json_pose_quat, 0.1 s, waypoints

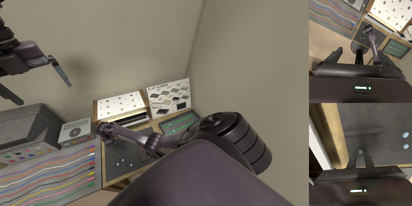R 550 -39 35, 0 0 -100, -93 38 0, 24. L 512 25 604, 0 0 -100, 0 -100 0, 110. Base. Head -43 47. Camera 115 -54 806, 50 -46 -73, -68 -73 0
{"right": {"position": [0.550, -0.039, 0.035], "rotation": [0.002, 0.558, -0.830, -0.001], "gripper": 0.024}, "left": {"position": [0.512, 0.025, 0.604], "rotation": [0.001, -1.000, 0.000, 0.001], "gripper": 0.110}, "base": [0.000, 0.000, 0.000], "head": [-0.748, 0.821]}

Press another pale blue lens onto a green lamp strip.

{"right": {"position": [0.550, -0.039, 0.014], "rotation": [0.006, 0.558, -0.830, -0.001]}, "left": {"rotation": [0.001, -1.000, 0.000, 0.000]}, "head": [-0.746, 0.821]}
